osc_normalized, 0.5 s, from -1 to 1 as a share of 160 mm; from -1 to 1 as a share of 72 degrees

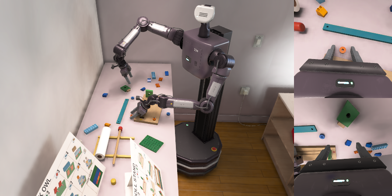R 439 -368 122, -31 20 -93, -61 -79 3, 85. L 585 -83 17, 61 -41 -68, -56 -83 0, 50. Base. Camera 1196 1118 1177, -42 -68 -60, -85 53 -1

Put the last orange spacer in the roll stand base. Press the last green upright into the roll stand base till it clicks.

[0.074, -0.247, -0.129, 0.046, 0.001, -0.291, -0.54, 0.000, 0.000, 0.000, 0.000, 0.000, 0.000, 0.09, 0.000, 0.000, 0.000]
